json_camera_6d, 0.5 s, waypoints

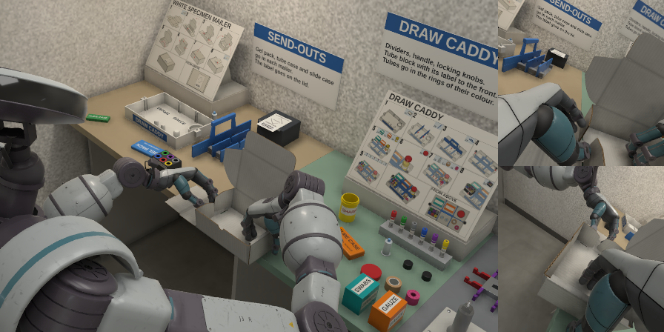R 38 213 1630, -2 86 52, -72 -37 59, 75, tips 21 11 153, 29 107 155, 6 106 155. L -122 105 1730, 72 69 1, -45 48 -75, 29, tips 21 -33 153, 30 -83 155, 6 -83 154. Base. Camera 1963, 7 -83 -56
{"right": {"position": [0.038, 0.213, 1.630], "rotation": [-0.695, 0.364, -0.621, -0.719, -0.369, 0.589], "gripper": 0.075, "thumb": [0.021, 0.011, 0.153], "index": [0.029, 0.107, 0.155], "middle": [0.006, 0.106, 0.155]}, "left": {"position": [-0.122, 0.105, 1.730], "rotation": [0.530, -0.537, -0.657, -0.447, 0.481, -0.754], "gripper": 0.029, "thumb": [0.021, -0.033, 0.153], "index": [0.030, -0.083, 0.155], "middle": [0.006, -0.083, 0.154]}, "base": [0.000, 0.000, 0.000]}

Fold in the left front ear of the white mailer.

{"right": {"position": [0.042, 0.231, 1.637], "rotation": [-0.695, 0.363, -0.621, -0.718, -0.319, 0.618], "gripper": 0.060, "thumb": [0.021, 0.011, 0.153], "index": [0.030, 0.094, 0.155], "middle": [0.006, 0.110, 0.155]}, "left": {"position": [-0.092, 0.129, 1.702], "rotation": [0.486, -0.494, -0.721, -0.593, 0.420, -0.687], "gripper": 0.029, "thumb": [0.021, -0.033, 0.153], "index": [0.031, -0.083, 0.154], "middle": [0.006, -0.083, 0.154]}, "base": [0.000, 0.000, 0.000]}
